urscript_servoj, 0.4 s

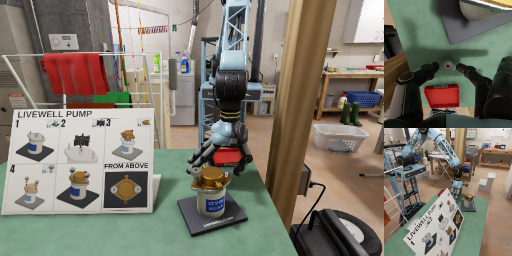R joints -11 45 -8 93 9 42 82, 783 68 935, 0 1 -100, 10 -99 -1, 39, tips 0 -32 176, 30 121 160, 0 30 178, -30 125 157. Torso joints 565. Base. Camera 1400 73 1316, -92 -18 -36, -19 98 -1
servoj([-0.1917, 0.7909, -0.1440, 1.6247, 0.1634, 0.7320, 1.4395])
rq_move(190)
set_thumb([0.000, -0.032, 0.176])
set_index([0.030, 0.121, 0.160])
set_middle([0.000, 0.030, 0.178])
set_ring([-0.030, 0.125, 0.157])
set_torso([0.565])
set_base([0.000, 0.000, 0.0000])

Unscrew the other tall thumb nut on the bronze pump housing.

servoj([-0.2021, 0.6868, -0.1651, 1.5964, 0.1466, 0.8628, 1.4411])
set_thumb([0.000, -0.033, 0.176])
set_index([0.030, 0.126, 0.155])
set_ring([-0.030, 0.124, 0.158])
